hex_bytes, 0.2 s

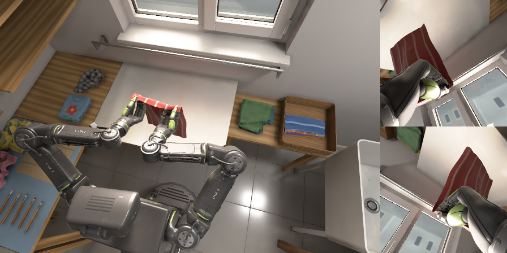R -111 706 377, 28 -20 94, 5 98 20, 0, tips 17 41 125, 25 49 125, 4 46 125, -13 47 122, -28 49 109. L -294 709 438, 28 -20 94, -6 -98 -19, 0, tips 12 -39 125, 20 -47 124, 4 -47 125, -13 -47 122, -27 -49 109. Base. Camera 1887, -6 92 39, 100 7 0

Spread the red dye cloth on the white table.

7FB802803800800800FFF8008008008008008008008008008008008008008008008057FD8038088027F7FE9800800800800800800800800800800800800800800800805804800
